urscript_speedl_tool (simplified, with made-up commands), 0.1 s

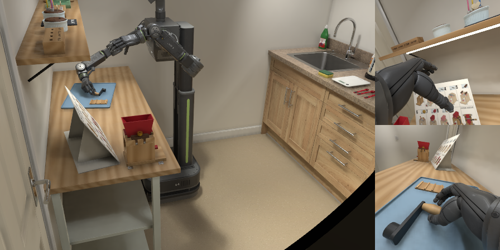R -606 898 2131, 58 80 -17, -5 -17 -98, 31, tips 13 17 104, 19 61 106, 5 61 105, -8 34 56, -18 33 50. L -331 473 1657, -61 79 7, 61 42 67, 81, tips 13 10 103, 18 -89 104, 3 -90 105, -11 -90 102, -24 -88 86. Base. Camera 924, 1 47 88, 100 -2 0

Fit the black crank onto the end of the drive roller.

right: speedl(in_tool([0.000, 0.000, 0.000, 0.00, 0.00, 0.00]), a=5)
right: rq_move(182)
right: set_thumb([0.000, 0.017, 0.000])
right: set_index([0.000, -0.022, 0.000])
right: set_middle([0.000, -0.018, 0.000])
right: set_ring([0.000, 0.000, 0.000])
right: set_little([0.000, 0.000, 0.000])
left: speedl(in_tool([0.000, 0.000, 0.000, 0.00, 0.00, 0.00]), a=5)
left: rq_move(0)
left: set_thumb([0.000, 0.000, 0.000])
left: set_index([0.000, 0.000, 0.000])
left: set_middle([0.000, 0.000, 0.000])
left: set_ring([0.000, 0.000, 0.000])
left: set_little([0.000, 0.000, 0.000])
set_base([0.000, 0.000, 0.00])
